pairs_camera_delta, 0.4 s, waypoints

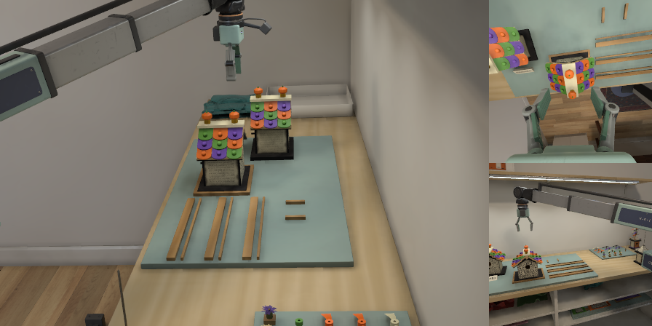R -28 -239 1727, 5 93 36, -16 37 -92, 70. Base. Camera 730, -5 -93 -36

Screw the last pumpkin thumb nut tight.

position x=+5 y=+6 z=+2 rotation rx=+0.0 ry=-0.1 rz=-0.2
